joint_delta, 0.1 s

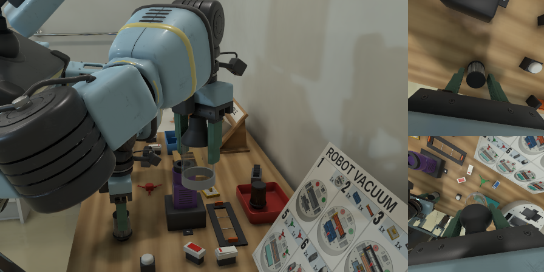R joints 136 37 -82 98 -74 105 -162, 494 -175 1080, 1 0 -100, 73 -69 1, 57. L joints 114 14 -98 122 -98 84 -60, 325 5 836, -1 0 -100, 19 -98 0, 52. Torso joints 380. Base. Camera 464 -790 1351, 6 93 -37, 100 -6 0

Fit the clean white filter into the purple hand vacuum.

R500500500500500500500490 L486502484498473489501460 B500500500
